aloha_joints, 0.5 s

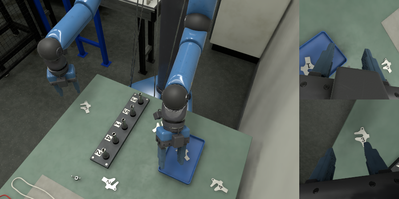R joints -16 23 66 0 -90 -34, 553 -79 115, -1 0 -100, -76 65 1, 57. L joints 19 7 85 -11 -58 40, 562 415 129, 47 33 -82, 77 -60 21, 57. Torso joints 832. Base. Camera 827 521 869, -47 -34 -82, -59 80 0
[0.325, 0.115, 1.483, -0.189, -1.010, 0.705, 0.60, -0.280, 0.407, 1.158, 0.001, -1.577, -0.585, 0.61, 0.832, 0.000, 0.000, 0.000]

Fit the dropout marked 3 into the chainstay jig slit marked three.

[0.299, 0.135, 1.516, -0.201, -0.911, 0.704, 0.60, -0.321, 0.378, 0.967, 0.001, -1.350, -0.842, 0.61, 0.832, 0.000, 0.000, 0.000]
